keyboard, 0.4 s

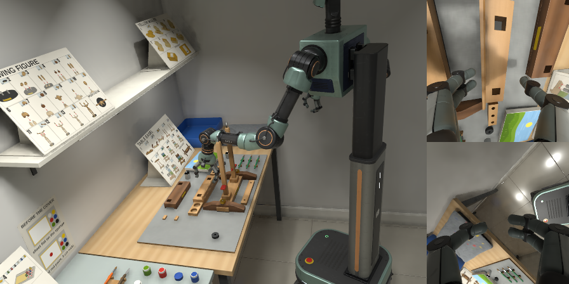R 471 811 2003, -18 96 22, 50 28 -82, 31, tips 0 -25 130, 12 23 131, -12 24 131. L -173 904 1524, -21 98 7, -93 -22 30, 77, tips 0 48 146, 12 -46 147, -12 -46 147. Base. Camera 992, -6 42 90, 99 15 0

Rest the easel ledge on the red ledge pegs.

L> f1 x3 thumb 0 -1 0 index 0 1 0 middle 0 1 0
